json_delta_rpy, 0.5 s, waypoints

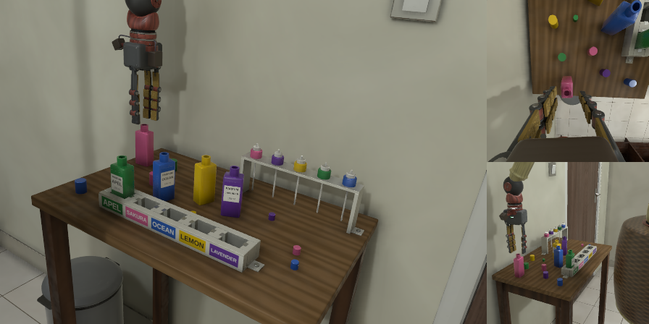R 610 217 143, 0 0 -100, -93 -36 0, 46. Base. Camera 110 -671 433, 65 66 -38, 73 -68 9

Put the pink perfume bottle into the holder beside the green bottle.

{"arm": {"position": {"x": 2.4, "y": -0.4, "z": -47.5}, "rotation": {"roll": -0.1, "pitch": 0.0, "yaw": -1.3}}}
